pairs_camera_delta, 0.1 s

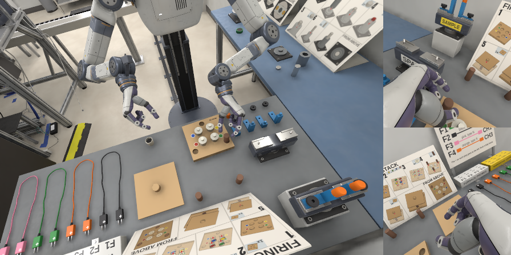R -142 -23 606, 78 59 21, -48 77 -41, 20, tips 15 22 125, 15 72 126, 7 43 74, -10 41 66, -21 39 60. L 137 16 664, -28 94 22, -87 -34 36, 21, tips 15 -22 124, 15 -72 126, 6 -43 73, -10 -40 64, -22 -40 58. Base. Camera 665, -13 -53 -84

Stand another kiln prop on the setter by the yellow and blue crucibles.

R: position x=+48 y=+29 z=-6 rotation rx=-0.1 ry=-0.6 rz=-0.6 grip=+1 thumb thumb_x=+0 thumb_y=-1 thumb_z=+0 index index_x=+0 index_y=+1 index_z=+0 middle middle_x=+0 middle_y=+0 middle_z=+0 ring ring_x=+0 ring_y=+0 ring_z=-1 little little_x=+0 little_y=+0 little_z=+0 | L: position x=+5 y=-42 z=-29 rotation rx=-0.5 ry=+1.7 rz=+4.2 grip=+1 thumb thumb_x=+0 thumb_y=+0 thumb_z=+0 index index_x=+0 index_y=+0 index_z=+0 middle middle_x=+0 middle_y=+0 middle_z=+1 ring ring_x=+0 ring_y=+0 ring_z=+1 little little_x=+0 little_y=+0 little_z=+0 | base forward=+0 left=+0 turn_left=+0.0
